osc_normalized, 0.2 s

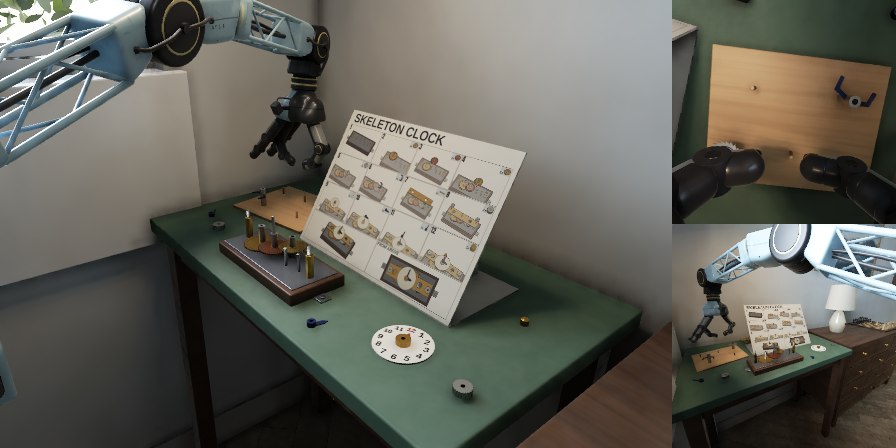R 938 133 116, -14 1 -99, 3 100 1, 26, tips 0 -27 158, 30 120 161, 0 22 160, -30 121 160. Base. Camera 19 -659 494, 74 54 -40, 59 -80 0

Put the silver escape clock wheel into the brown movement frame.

[0.082, -0.156, -0.068, -0.015, -0.069, -0.157, 0.66, 0.000, 0.011, 0.000, 0.000, 0.008, -0.002, 0.000, 0.000, 0.000, 0.000, 0.007, -0.001, 0.000, 0.000, 0.000]
